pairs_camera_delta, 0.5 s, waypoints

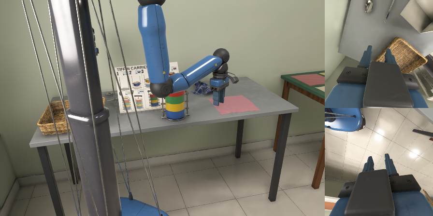R 276 -32 1273, 4 91 41, 67 -33 67, 35. L -464 -285 1747, 4 91 42, 56 32 -76, 40. Base. Camera 715, -4 -91 -42

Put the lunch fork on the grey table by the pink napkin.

R: position x=+1 y=+0 z=+0 rotation rx=+0.3 ry=+0.2 rz=+0.1 | L: position x=+1 y=+0 z=+0 | base forward=-2 left=+58 turn_left=-5.1
